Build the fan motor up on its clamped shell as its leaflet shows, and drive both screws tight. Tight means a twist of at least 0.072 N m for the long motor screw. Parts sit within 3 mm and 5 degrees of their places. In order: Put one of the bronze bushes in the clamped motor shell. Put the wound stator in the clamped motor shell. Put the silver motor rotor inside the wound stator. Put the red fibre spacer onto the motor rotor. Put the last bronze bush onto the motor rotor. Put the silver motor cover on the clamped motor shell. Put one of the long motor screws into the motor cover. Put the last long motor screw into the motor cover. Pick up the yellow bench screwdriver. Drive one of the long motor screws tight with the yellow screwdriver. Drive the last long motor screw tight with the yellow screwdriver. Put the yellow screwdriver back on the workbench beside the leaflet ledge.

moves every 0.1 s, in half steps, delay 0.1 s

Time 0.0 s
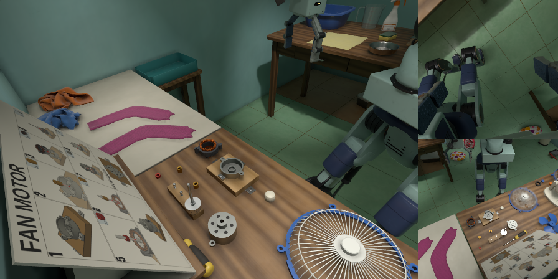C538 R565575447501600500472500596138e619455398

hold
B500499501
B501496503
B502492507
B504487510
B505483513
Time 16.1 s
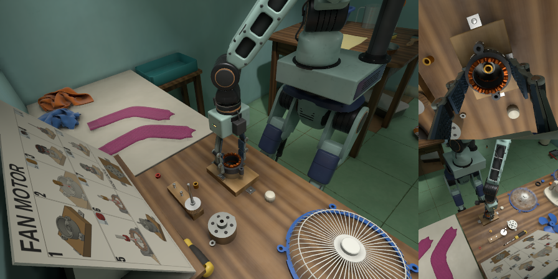C538 R502627382500600500582500557071e557488380

hold
hold
hold
hold
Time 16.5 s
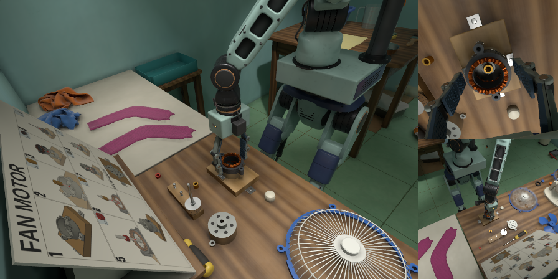C538 R502627382500600500582500557084e557488380

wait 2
R500486500
R500462500e523482508
R493444492500500500493e529478510
R481440478e524484507
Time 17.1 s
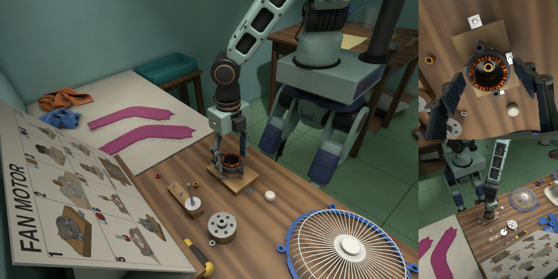C538 R502623382500600500582500557084e559486381

R461448459501498498481e511502497
R444460441501496498500e493522484
R435472431500496500482e481532478
R433476428
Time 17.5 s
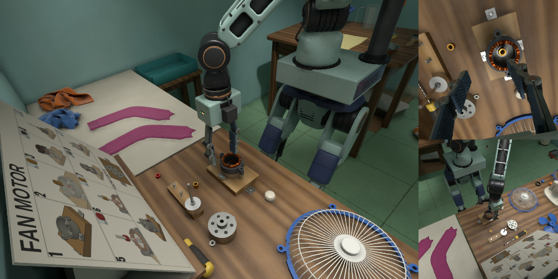C538 R494612374500600500581500559065e562486380

R434476430500498500481
R434476430
R444480441499498502488
R458484453
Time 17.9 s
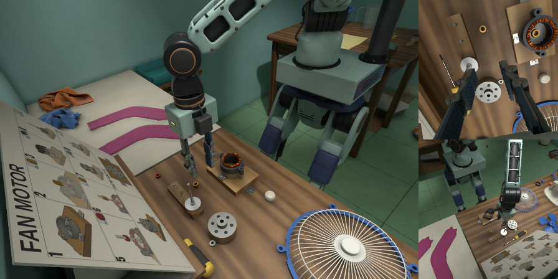C538 R480606358501600501580499560040e555494376

R473490471497498501500
R488496489
R498500499
hold
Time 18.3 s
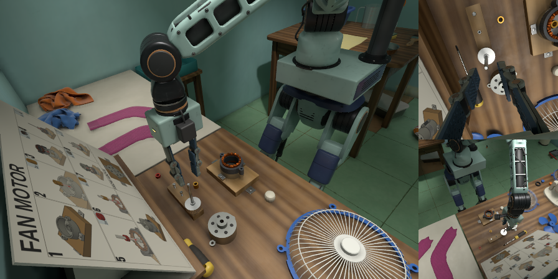C538 R473604351501600500579499561034e550498375

hold
R498518496
R494534494
R496540495e493526487
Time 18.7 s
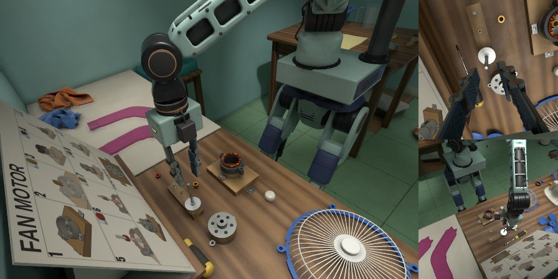C538 R473605351500600500579500561035e550499374

R499536497
R500534500
R500532500
R500520500
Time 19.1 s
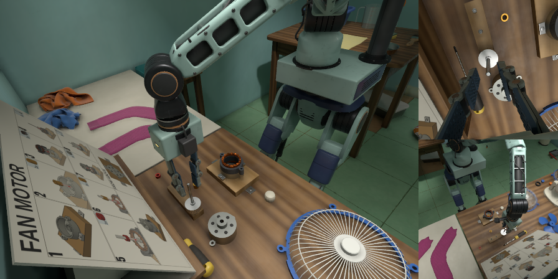C538 R473613350500600500579500561035e548504372

hold
hold
R500500500500500500466
R500500500
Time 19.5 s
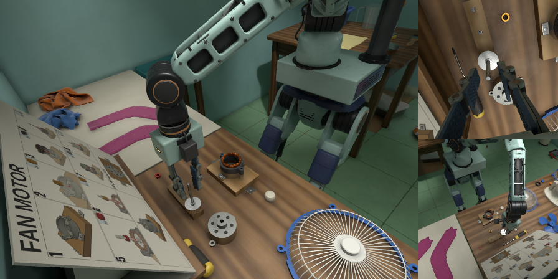C538 R473616350500600500579500561034e548505372

hold
hold
hold
hold
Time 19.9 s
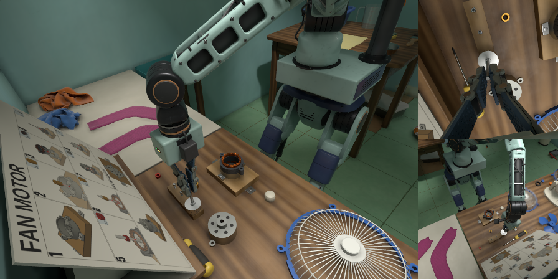C538 R473616350500600500579500561008e548505372

hold
hold
R500474500
R502448504
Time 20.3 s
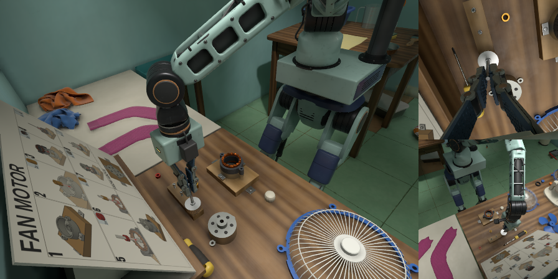C538 R473616350500600500579500561007e548505372

R515432518
R531432534
R549444551
R560458564e555438529
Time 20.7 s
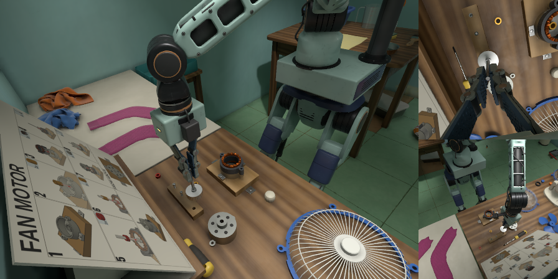C538 R476604354500600500579500561007e553495376

R567468572
R568476571
R569486573
R564494570
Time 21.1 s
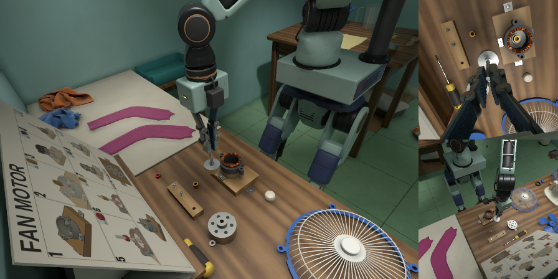C538 R490596369499600499579501561007e565481384

R553500557
R539500541e520480521
R519500522e512492507
hold
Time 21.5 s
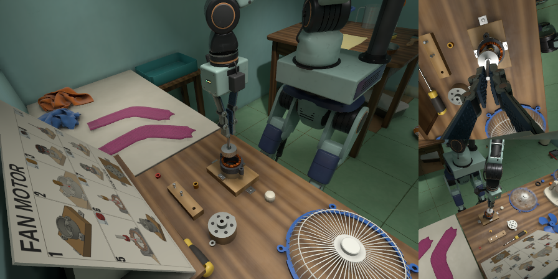C538 R501596382500600499579500561007e571473393

hold
hold
R500516500
R498532499499500502500
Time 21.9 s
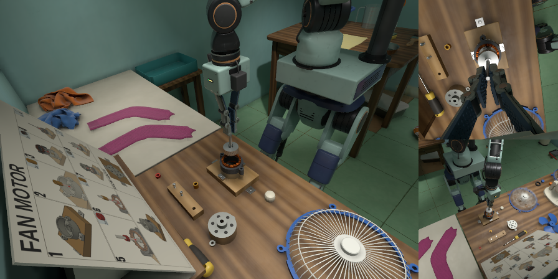C538 R502596382500600500579500561007e572473393

R498536499
R499530497
R500526500
R500524500
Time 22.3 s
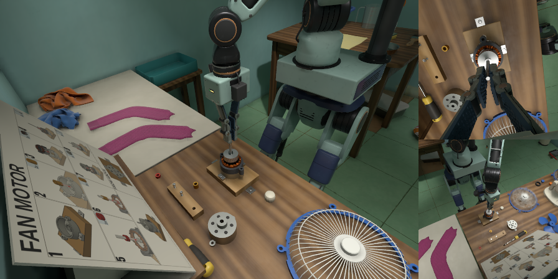C538 R502603382500600500579500561007e569476389

R500520500
R500518500
R500518500
R500516500
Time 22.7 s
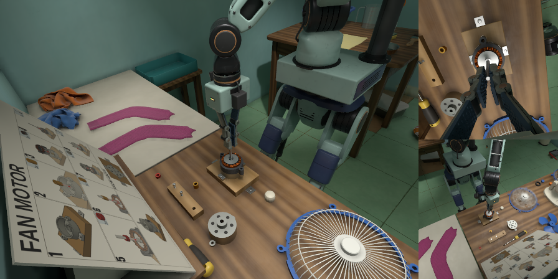C538 R502608382500600500579500561007e566478387

R500510500
hold
hold
R500502500500500500517
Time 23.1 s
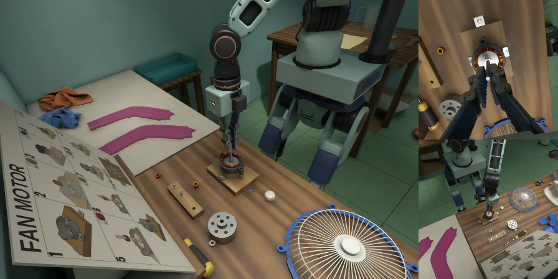C538 R502610382500600500579501561007e565479386

hold
R500500500
hold
hold
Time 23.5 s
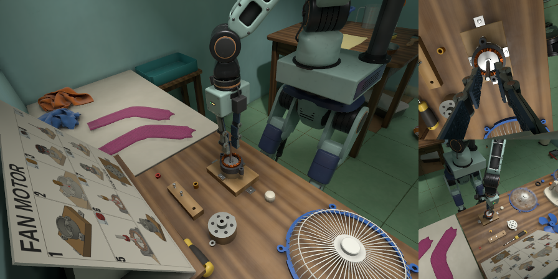C538 R502610382500600500579501561024e565479386

hold
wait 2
R500486500
R500460500
R487442502500500500505
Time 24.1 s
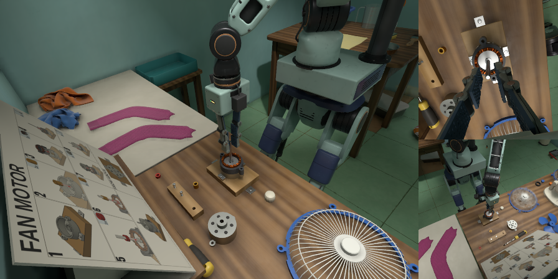C538 R502608382499600500579501561024e566478387

R465444505e500492512
R436470507500500500506e470512492
R413508508e435536477
R403538509501498498500e416554471
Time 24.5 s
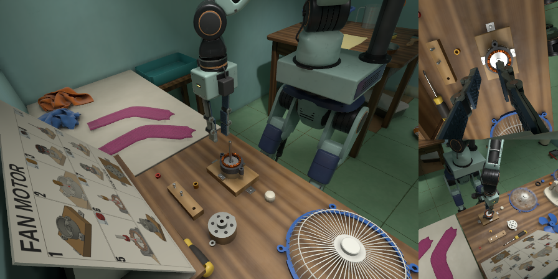C538 R492599383499600499579501561030e565476389

R406554509
R410560509499498502504
R410562509
R410562509
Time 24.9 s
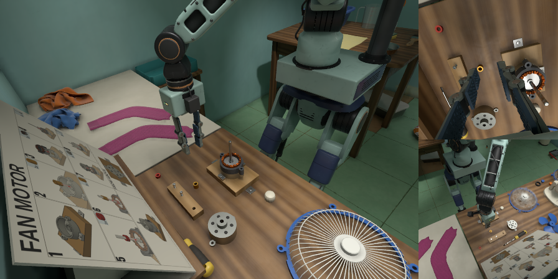C538 R472611385501600500579499562034e546489383

R411562507499500502500
R413560508499500502505
R411560507
R421554506
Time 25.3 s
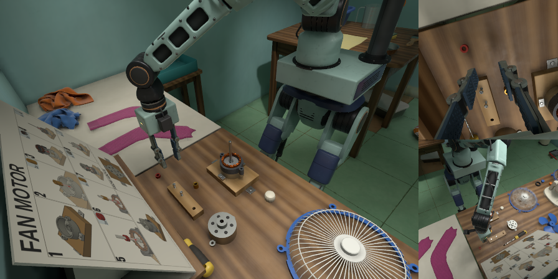C538 R452624386501600500579499562039e528505383

R440542505
R461526503500498504500
R484512500
R497502498499500502500
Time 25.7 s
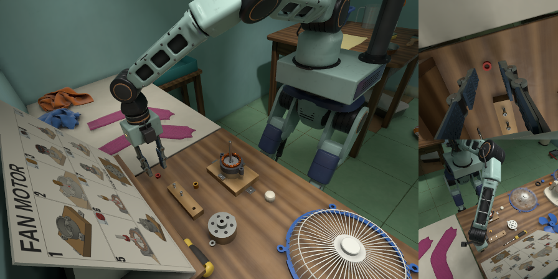C538 R441632387501600500578499563039e517518386

hold
hold
R500512500
R500526500
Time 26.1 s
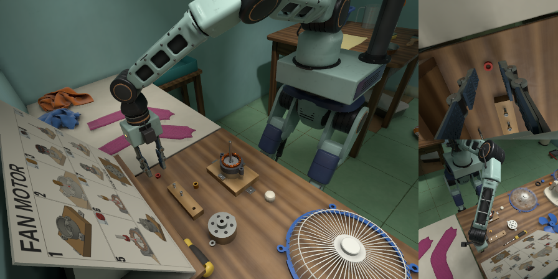C538 R441632387500600500578500562039e517518386

R500530500e497522494
R500522500
R499512497
hold
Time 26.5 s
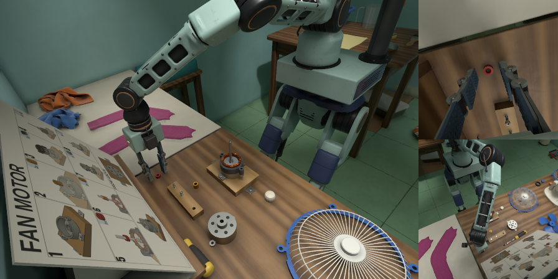C538 R441638387500600500578500562039e516522386

hold
R500500500500500500469
hold
hold
hold
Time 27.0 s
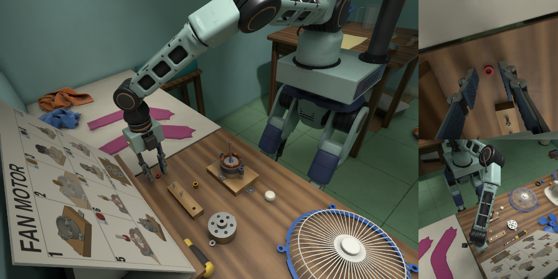C538 R441638387500600500578500562034e516522386

hold
hold
hold
hold
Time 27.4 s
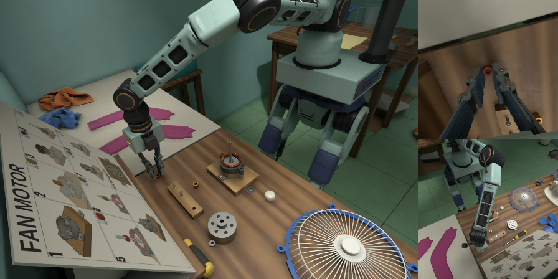C538 R441638387500600500578500562016e516522386

R506472501
R518444501
R545432498
R572434495
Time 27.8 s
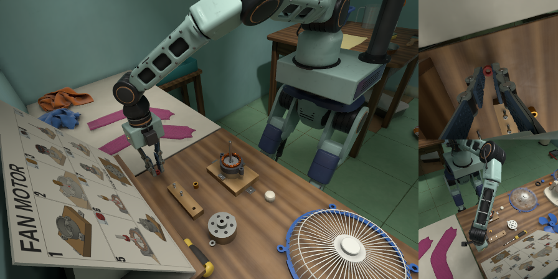C538 R442632387500600500578500562016e518517385

R589436493
R595440494e580426485
R597444495e583430492
R598444493e585430500
